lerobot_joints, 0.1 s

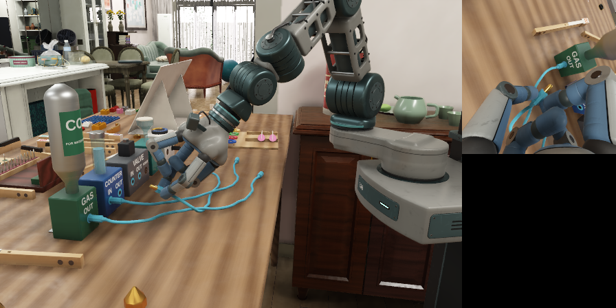R joints 55 -92 23 111 19 7 107, 631 88 91, 66 9 -75, 18 -98 3, 10, tips 0 -15 158, 21 0 125, 0 14 160, 23 0 99. Torso joints 520. Base. Camera 616 820 380, -14 -95 -29, -99 15 0
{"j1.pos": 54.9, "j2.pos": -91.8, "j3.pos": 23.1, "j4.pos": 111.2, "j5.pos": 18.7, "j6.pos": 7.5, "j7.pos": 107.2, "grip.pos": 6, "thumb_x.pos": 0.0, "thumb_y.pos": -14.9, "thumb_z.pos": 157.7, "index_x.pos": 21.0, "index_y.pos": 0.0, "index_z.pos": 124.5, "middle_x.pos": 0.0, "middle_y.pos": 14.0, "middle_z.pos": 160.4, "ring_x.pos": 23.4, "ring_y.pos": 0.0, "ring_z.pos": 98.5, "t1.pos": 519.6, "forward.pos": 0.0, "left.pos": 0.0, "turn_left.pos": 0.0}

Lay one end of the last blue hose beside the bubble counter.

{"j1.pos": 54.0, "j2.pos": -90.1, "j3.pos": 24.1, "j4.pos": 110.1, "j5.pos": 23.5, "j6.pos": 10.6, "j7.pos": 113.2, "grip.pos": 0, "thumb_x.pos": 0.0, "thumb_y.pos": -12.7, "thumb_z.pos": 156.4, "index_x.pos": 21.2, "index_y.pos": 0.0, "index_z.pos": 124.8, "middle_x.pos": 0.0, "middle_y.pos": 7.7, "middle_z.pos": 157.8, "ring_x.pos": 23.7, "ring_y.pos": 0.0, "ring_z.pos": 97.9, "t1.pos": 519.6, "forward.pos": 0.0, "left.pos": 0.0, "turn_left.pos": 0.0}
